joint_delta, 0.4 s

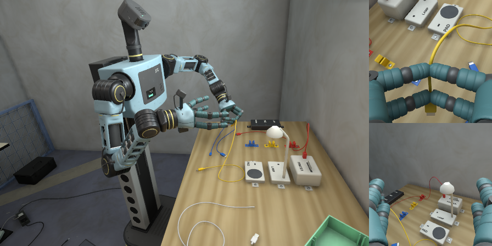R joints -2 14 25 138 -101 69 -117, 461 -207 341, 73 68 -6, 67 -73 -11, 112, tips 19 -66 131, 19 66 131, -19 66 131, -19 -66 131. L joints 67 71 -92 128 47 -30 110, 468 132 130, 54 -53 -65, -77 -62 -13, 0, tips 19 5 110, 19 -6 110, -19 -6 109, -19 6 109. Torso joints 736. Base. Camera 645 -829 617, -39 82 -43, 92 38 -11

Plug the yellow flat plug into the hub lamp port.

R500500500500499500500500 L322542597410508811570500t500488489i500518483m500517484r500483484 B500500500
